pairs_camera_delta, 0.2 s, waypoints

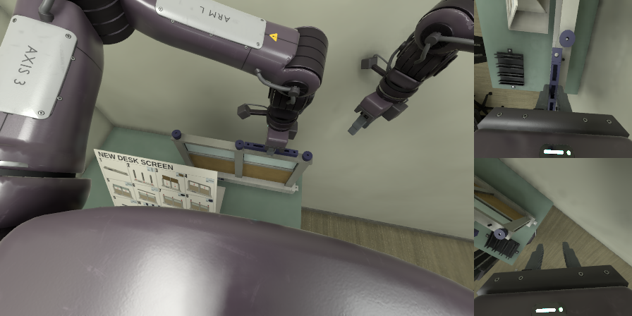R 352 -90 519, 1 48 88, 87 -44 23, 38. L 100 -29 531, -1 48 88, 19 -86 47, 15. Base. Camera 772, 0 -48 -88

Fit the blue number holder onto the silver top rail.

R: position x=-1 y=-1 z=+0 rotation rx=+0.1 ry=+0.0 rz=+0.0 | L: position x=+11 y=+10 z=+1 rotation rx=+0.0 ry=+0.3 rz=-0.2 grip=-15 | base forward=+0 left=+0 turn_left=+0.0
